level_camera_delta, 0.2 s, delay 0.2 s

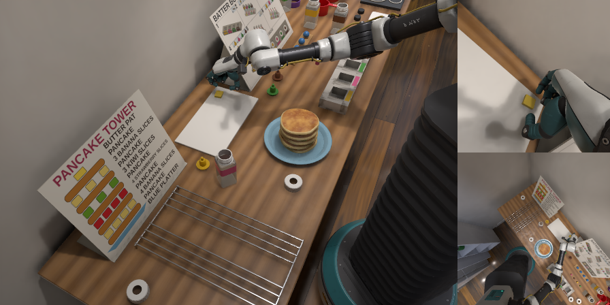R -54 845 977, -5 100 1, -95 -5 30, 26, tips 16 19 107, 16 75 108, 6 44 74, -10 40 66, -22 39 60. Base. Camera 1760, -3 77 63, 100 4 0

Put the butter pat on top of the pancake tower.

R485518513500500496498t500501500i500499500m500499500r500501500l501500500 B500500500
